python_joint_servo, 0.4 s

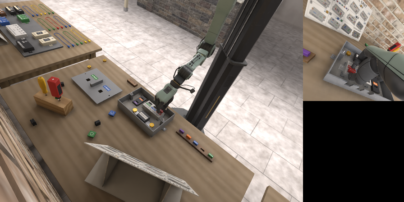R joints -56 -5 99 -14 -54 22, 371 383 58, 6 5 -100, 79 61 7, 8, tips 19 37 148, 21 77 149, 8 53 76, -13 51 67. Torso joints 831. Base. Camera 581 1076 835, -14 -69 -71, -99 2 17
arm.servo_j([-0.970, -0.095, 1.722, -0.249, -0.945, 0.383])
arm.gripper.move(0.008)
arm.move_thumb(0.019, 0.037, 0.148)
arm.move_index(0.021, 0.077, 0.149)
arm.move_middle(0.008, 0.053, 0.076)
arm.move_ring(-0.013, 0.051, 0.067)
torso.move(0.831)
base.move(0.000, 0.000, 0.000)

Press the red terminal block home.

arm.servo_j([-0.970, -0.094, 1.765, -0.255, -0.965, 0.376])
arm.move_thumb(0.019, 0.036, 0.148)
arm.move_index(0.021, 0.076, 0.149)
arm.move_middle(0.008, 0.052, 0.084)
arm.move_ring(-0.013, 0.048, 0.075)
